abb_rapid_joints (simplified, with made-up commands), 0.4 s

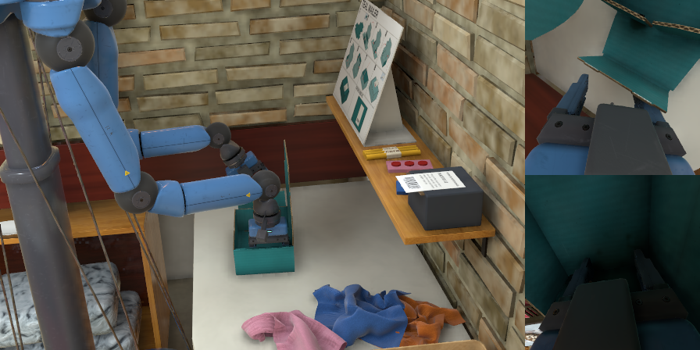R joints -22 9 77 0 -86 -68, 458 -63 15, 0 0 -100, 100 0 0, 70. L joints 6 -15 107 4 -60 -90, 450 243 70, 52 0 -85, -85 -13 -52, 78. Torso joints 745. Base. Camera 445 -1567 946, 0 91 -41, 100 -3 -6
T_ROB_R: MoveAbsJ [-21.8,9.3,76.5,0.2,-85.8,-68.3], v10, fine, tool0;
T_ROB_R: g_MoveTo 70.2;
T_ROB_L: MoveAbsJ [6.0,-15.4,106.6,3.6,-60.2,-89.6], v10, fine, tool0;
T_ROB_L: g_MoveTo 77.5;
Set_torso [745.3];
Set_base [0.0,0.0,0.0];

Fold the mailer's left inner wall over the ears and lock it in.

T_ROB_R: MoveAbsJ [-21.6,9.4,74.5,0.2,-83.6,-68.4], v20, fine, tool0;
T_ROB_L: MoveAbsJ [1.2,-15.4,113.0,0.8,-66.4,-83.8], v150, fine, tool0;
T_ROB_L: g_MoveTo 77.6;
Set_torso [744.3];
Set_base [-0.2,0.0,0.0];
